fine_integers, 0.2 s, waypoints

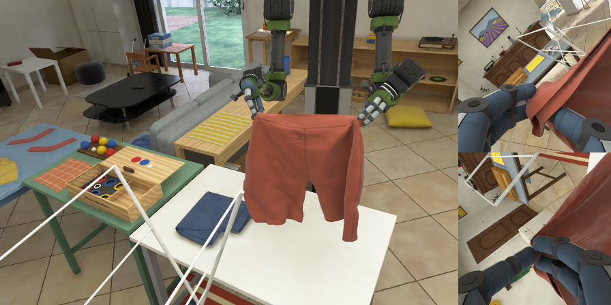R 699 -170 1341, 81 36 -47, -56 25 -79, 0, tips 0 -6 141, 12 7 144, -12 6 145. L 698 173 1342, 89 -40 -21, -41 -56 -71, 0, tips 0 5 142, 12 -7 144, -12 -6 144. Base. Camera 1729 155 1852, -79 -33 -52, -34 94 -9
69861,-16982,134150,-14329,15125,-4212,0,0,-602,14130,1151,673,14415,-1152,648,14472,69765,17312,134174,-18452,13088,-17985,0,0,528,14151,1151,-677,14427,-1152,-623,14394,0,0,0

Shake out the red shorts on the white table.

69782,-17216,134188,-14303,15115,-4205,0,0,1363,12958,1151,-986,13571,-1151,-1062,13526,69682,17103,134266,-18456,13100,-17986,0,0,-1371,13017,1152,984,13566,-1151,1000,13570,203,614,-93
